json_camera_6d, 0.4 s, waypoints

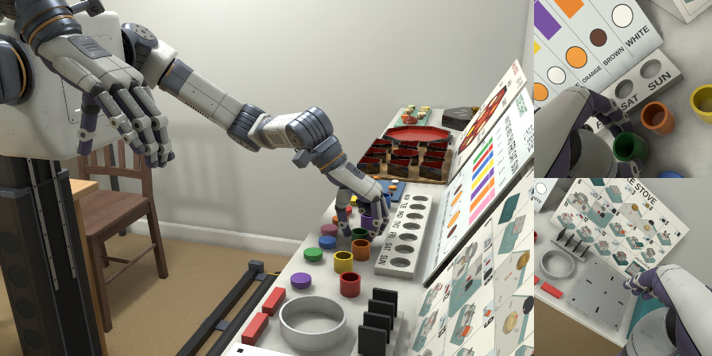R -173 -34 599, 5 94 33, 92 8 -38, 96, tips 15 -12 123, 21 106 124, 4 106 125, -13 107 122, -28 104 102. L 181 105 972, 5 94 33, -92 -8 38, 30, tips 15 -23 125, 24 -67 126, 7 -69 125, -10 -40 66, -21 -39 60. Base. Camera 459, -5 -94 -33
{"right": {"position": [-0.173, -0.034, 0.599], "rotation": [0.383, -0.324, 0.865, 0.923, 0.084, -0.377], "gripper": 0.096, "thumb": [0.015, -0.012, 0.123], "index": [0.021, 0.106, 0.124], "middle": [0.004, 0.106, 0.125], "ring": [-0.013, 0.107, 0.122], "little": [-0.028, 0.104, 0.102]}, "left": {"position": [0.181, 0.105, 0.972], "rotation": [-0.384, 0.323, -0.865, -0.922, -0.084, 0.377], "gripper": 0.030, "thumb": [0.015, -0.023, 0.125], "index": [0.024, -0.067, 0.126], "middle": [0.007, -0.069, 0.125], "ring": [-0.010, -0.040, 0.066], "little": [-0.021, -0.039, 0.060]}, "base": [0.000, 0.000, 0.000]}

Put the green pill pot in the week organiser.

{"right": {"position": [-0.172, -0.034, 0.599], "rotation": [0.383, -0.324, 0.865, 0.923, 0.084, -0.377], "gripper": 0.096, "thumb": [0.015, -0.012, 0.123], "index": [0.021, 0.106, 0.124], "middle": [0.004, 0.106, 0.125], "ring": [-0.013, 0.107, 0.122], "little": [-0.028, 0.104, 0.102]}, "left": {"position": [0.181, 0.103, 0.971], "rotation": [-0.383, 0.323, -0.865, -0.922, -0.084, 0.377], "gripper": 0.013, "thumb": [0.016, -0.038, 0.121], "index": [0.023, -0.063, 0.125], "middle": [0.006, -0.063, 0.123], "ring": [-0.010, -0.040, 0.063], "little": [-0.020, -0.039, 0.057]}, "base": [0.000, 0.000, 0.000]}
